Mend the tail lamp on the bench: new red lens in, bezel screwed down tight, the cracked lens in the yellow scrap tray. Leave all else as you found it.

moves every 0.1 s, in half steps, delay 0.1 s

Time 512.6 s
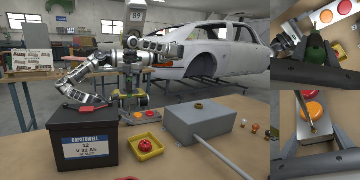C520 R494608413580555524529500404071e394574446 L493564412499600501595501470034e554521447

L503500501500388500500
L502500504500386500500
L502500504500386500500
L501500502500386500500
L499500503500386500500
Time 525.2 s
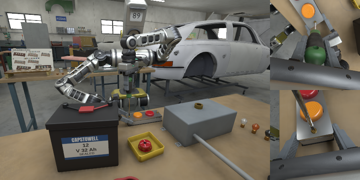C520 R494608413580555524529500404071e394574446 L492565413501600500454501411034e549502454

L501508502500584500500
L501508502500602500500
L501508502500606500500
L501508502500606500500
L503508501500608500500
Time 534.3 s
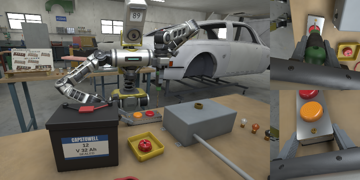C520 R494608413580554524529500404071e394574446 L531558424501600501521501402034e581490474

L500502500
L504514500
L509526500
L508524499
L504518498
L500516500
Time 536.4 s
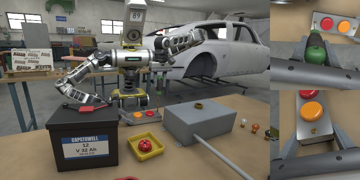C520 R494608413580554524529500404071e394574446 L532565425501600499402501479034e588502469

L503506501502586499500e509516496
L503506501502602499500
L503506501500606500500
L504506500500606500500
L504506500500606500500e510520498
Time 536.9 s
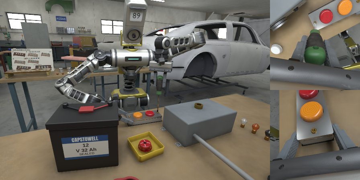C520 R494608413580554524529500404071e394574446 L532565425501600498412501547034e590506468

L504506498500606500500
L502506499500606500500
L502506499500606500500
L504506498500606500500
L503506497500606500500e502516495
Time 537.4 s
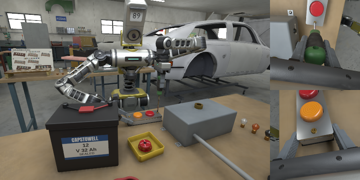C520 R494608413580554524529500404071e394574446 L533565425499600498490502599034e593512467

L501506497502606499500
L501506497500606500500
L501506497500606500500
L501506497500606500500
L499506498500598500500e497512493
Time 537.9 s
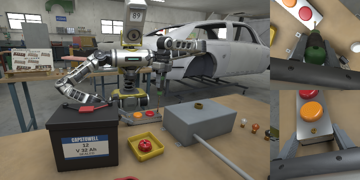C520 R494608413580554524529500404071e394574446 L533565425498600500577501563034e593517465

L499506498500562500500
L500506500
hold
L500506500500502500500
hold
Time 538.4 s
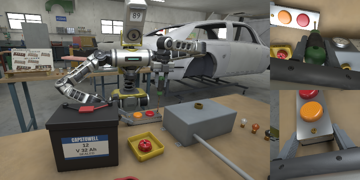C520 R494608413580554524529500404071e394574446 L533565424498600500598501522034e593518465

hold
L500498500
L500490500500492500500
L500488500500452500500
L501494502500410500500
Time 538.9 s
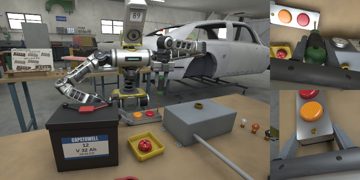C520 R494608413580554524529500404071e394574446 L533564424498600500596501528034e593518465

L501500502500390500500e501482508
L500500504500388500500
L500498504500386500500
L499500503500386500500e497478508
L498500501500386500500
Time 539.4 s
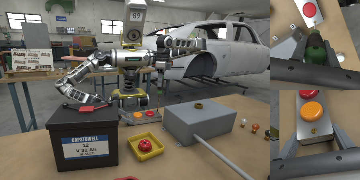C520 R494608413580554524529500404071e394574446 L533563425499600499526501597034e593514466

L496500502500386500500
L499500503500386500500
L499500503500386500500e492474508
L496500502500386500500
L496500500500386500500
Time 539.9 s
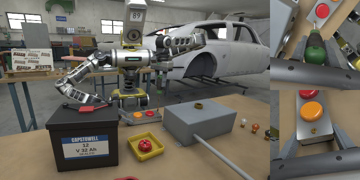C520 R494608413580554524529500404071e394574446 L533563425500600499428501569034e591507468

L497500499500386500500
L499498498500386500500e485472507
L497498499500386500500
L497500497499386498500
L498500496499386498500
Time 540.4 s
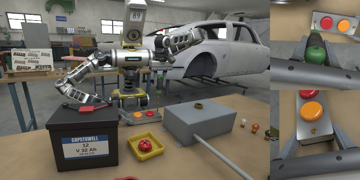C520 R494608413580554524529500404071e394574446 L532563425501600500405501469034e588501470

L499500498500388500500
L502500499500388500500e483470512
L501500497500386500500
L501498497500386500500
L501500497500394500500
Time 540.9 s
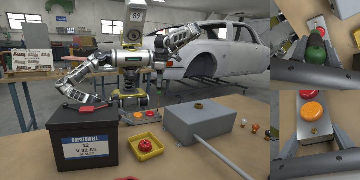C520 R494608413580554524529500404071e394574446 L532564424501600501481502402034e583494472

L501508497500434500500
L500516500500484500500
L501512502500544500500
L499506503500590500500
L499506503500612500500
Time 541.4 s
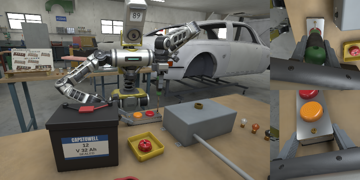C520 R494608413580554524529500404071e394574446 L532565424501600501498501400034e581492472

L499506503500616500500
L502506504500616500500e516526493
L502506504500616500500
L502506504500616500500
L503506501500616500500
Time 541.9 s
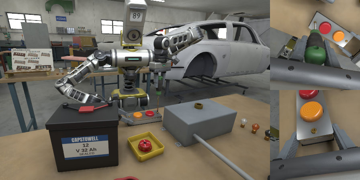C520 R494608413580554524529500404071e394574446 L532565425502600500412501453034e586499470

L503506501501616502500e517526495
L503506501501618502500
L503506501500618500500
L503506501500616500500
L504506500501616502500e512524497
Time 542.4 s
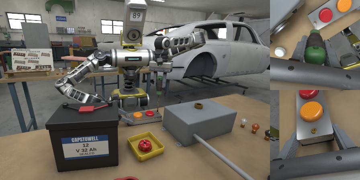C520 R494608413580554524529500404071e394574446 L532565425501600499417502556034e590506468

L504506498501616502500
L504506498501616502500
L502506499500616500500
L502506499500616500500e506520495
L501506497500618500500
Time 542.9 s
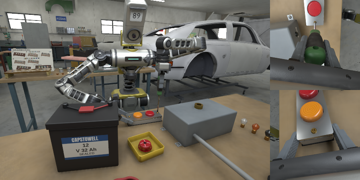C520 R494608413580554524529500404071e394574446 L533565425500600499508501600034e592512467

L501506497501618502500
L501506497501616502500
L501506497501616502500e499518494
L499506498500608500500
L499506498500568500500
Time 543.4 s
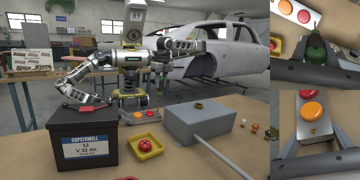C520 R494608413580554524529500404071e394574446 L533565424499600500591501541034e593517465

L499506498500526500500
hold
L500506500500502500500
hold
L500498500
L500490500500494500500
L501490502500454500500
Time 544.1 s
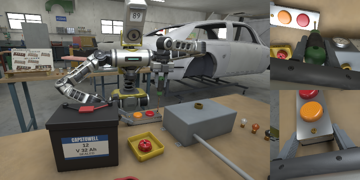C520 R494608413580554524529500404071e394574446 L533565424499600501598501522034e592518464

L502494504500410500500
L502498504500390500500e502480510
L501500502500388500500
L501500502500386500500
L499500503498386501500e500478509
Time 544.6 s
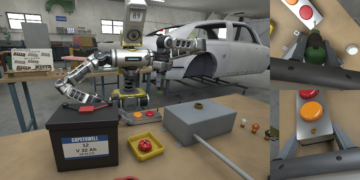C520 R494608413580554524529500404071e394574446 L533564425499600500555501583034e592514466

L499500503498386501500
L499500503500386500500
L496500502500386500500e492476506
L496498502500386500500
L496500502500386500500
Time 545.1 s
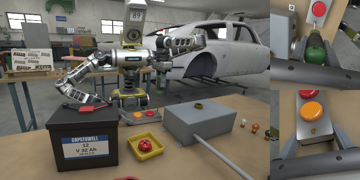C520 R494608413580554524529500404071e394574446 L533564425500600498453501588034e591508468

L497500499500386500500
L497500499500386500500e485472507
L497500499500386500500
L497500499500386500500
L499500498500386500500
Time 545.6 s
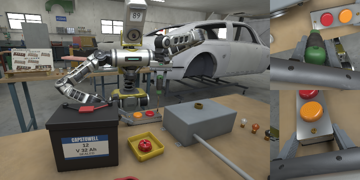C520 R494608413580554524529500404071e394574446 L532564425501600499400501501034e588501469

L501498497500386500500e484472507
L499498498500386500500
L498500496500388500500
L501500497500388500500
L501500497499386498500
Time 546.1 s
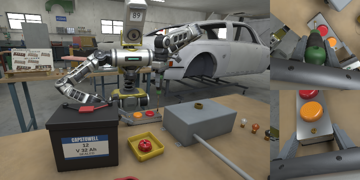C520 R494608413580554524529500404071e394574446 L532564425501600501451501413034e584495471

L501500497499394498500e477472512
L502508499500434500500
L500514500500484500500
L499512503500544500500
L499506503500590500500
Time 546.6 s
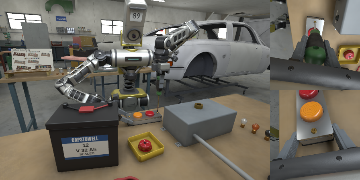C520 R494608413580554524529500404071e394574446 L532565424501600501519501402034e580490473

L501506502500610500500
L501506502500616500500
L501506502500618500500e518526492
L501506502500616500500
L502506504500616500500
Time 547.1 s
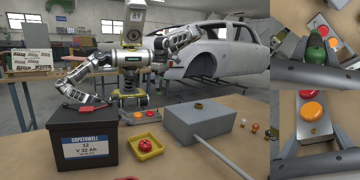C520 R494608413580554524529500404071e394574446 L532565425502600500431501428033e585497470

L503506503500616500500
L503506501501616502500
L503506501500616500500e515524495
L503506501500616500500
L504506500500618500500
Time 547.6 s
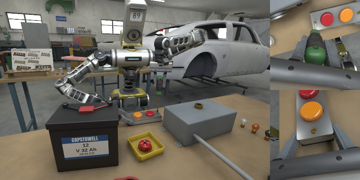C520 R494608413580554524529500404071e394574446 L532565425501600499403501526033e589504469

L504506500500618500500
L504506498501616502500e512524497
L504506498500616500500
L502506499500616500500
L501506497500616500500
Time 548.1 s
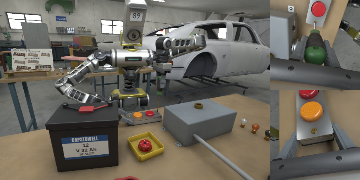C520 R494608413580554524529500404071e394574446 L533565425500600499477501597033e592510467

L503506497501616502500e504520494
L501506497501616502500
L501506497500616500500
L498506496500616500500
L498506496500608500500
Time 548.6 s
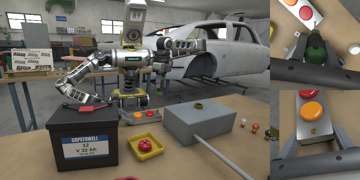C520 R494608413580554524529500404071e394574446 L533565425499600500574501567033e593515466

L499506498500570500500
hold
L500506500500506500500
hold
hold
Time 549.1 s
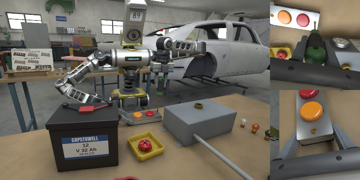C520 R494608413580554524529500404071e394574446 L533565424499600501598501522033e592518464

L502498499e502494504
L502490499500494500500e500488504
L501488502500454500500e501486506
L501494502500410500500e501484508
L502500504500390500500
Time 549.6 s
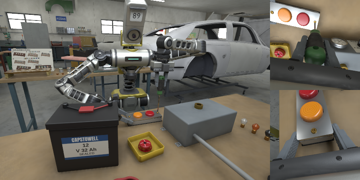C520 R494608413580554524529500404071e394574446 L533564424499600501594501535034e592516465

L502500504500386500500
L499500503498386501500
L499500503500386500500e497476508
L499500503500386500500
L498498501500386500500
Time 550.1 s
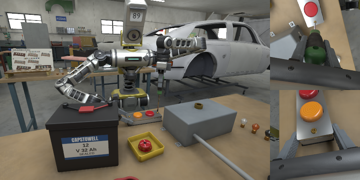C520 R494608413580554524529500404071e394574446 L533564425499600499515501599034e592511467

L496500502500386500500
L496500502500386500500e490474507
L496500502500388500500
L498500501500386500500
L497500499500386500500
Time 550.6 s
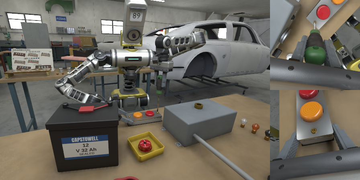C520 R494608413580554524529500404071e394574446 L532564425500600499421501561034e590505469

L497498499500386500500e484470507
L497500499499386498500
L499500498499386498500
L499500498500386500500
L500498496500386500500
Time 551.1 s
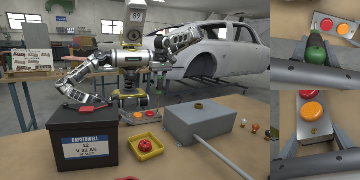C520 R494608413580554524529500404071e394574446 L532564425502600500408501460034e586498470

L501500497500386500500e480472509
L499500498500386500500
L501500497500386500500
L501500497500394500500
L502508499500434500500
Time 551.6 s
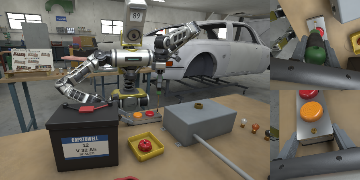C520 R494608413580554524529500404071e394574446 L532564424501600501492501400034e581491473

L500516500500486500500
L498512501500544500500
L499506503500590500500
L499506503500612500500
L501506502500616500500e520526491
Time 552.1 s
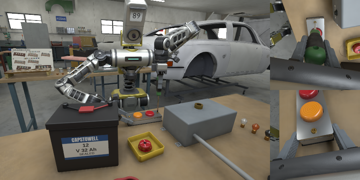C520 R494608413580554524529500404071e394574446 L532565424501600501488501401033e581492472

L502506504500616500500
L502506504500616500500
L503506503500616500500
L503506501501618502500e517526495
L503506501501618502500
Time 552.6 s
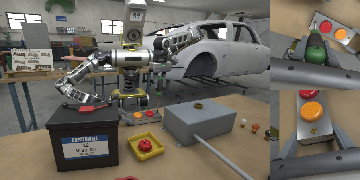C520 R494608413580554524529500404071e394574446 L532565425502600499407502463033e586499470

L503506501500616500500
L503506501500616500500
L504506500500616500500
L504506500501616502500e514524496
L504506498501616502500
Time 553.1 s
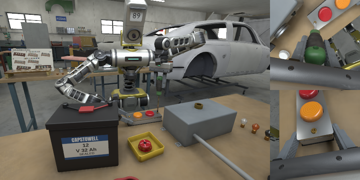C520 R494608413580554524529500404071e394574446 L532565425501600499423502564033e590506468

L502506499500618500500
L502506499500618500500
L504506498501616502500e507522497
L503506497501616502500
L501506497500616500500
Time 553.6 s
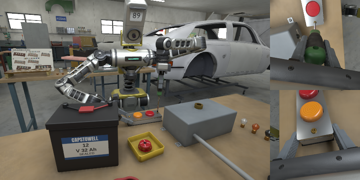C520 R494608413580554524529500404071e394574446 L533565425499600499519501598033e592512467

L501506497500616500500
L501506497500616500500e501518493
L499506498500608500500
L499506498500570500500
hold
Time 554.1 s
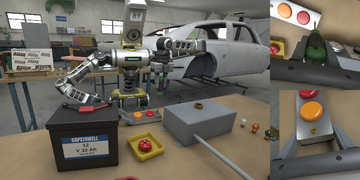C520 R494608413580554524529500404071e394574446 L533565424499600500595501532033e593516465

hold
hold
L500498500
L500490500500494500500
L501488502500454500500
L501494502500410500500
